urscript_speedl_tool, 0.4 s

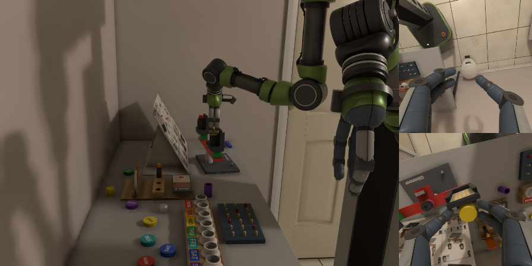R 65 375 1349, 1 100 -8, -4 -8 -100, 43, tips 0 -30 145, 12 30 147, -12 31 146. L 236 212 500, 0 100 0, -17 0 -98, 36, tips 0 27 146, 12 -26 147, -12 -26 147. Base. Camera 578, 1 28 96, 100 -2 0

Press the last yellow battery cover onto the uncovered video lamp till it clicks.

speedl(in_tool([-0.012, 0.012, -0.052, 0.01, -0.01, -0.01]), a=5) # right
rq_move(166) # right
set_thumb([0.000, 0.000, 0.000]) # right
set_index([0.000, 0.000, 0.000]) # right
set_middle([0.000, 0.000, 0.000]) # right
speedl(in_tool([0.000, 0.000, 0.000, 0.00, 0.00, 0.00]), a=5) # left
rq_move(182) # left
set_thumb([0.000, 0.000, 0.000]) # left
set_index([0.000, 0.000, 0.000]) # left
set_middle([0.000, 0.000, 0.000]) # left
set_base([0.000, 0.000, 0.000])
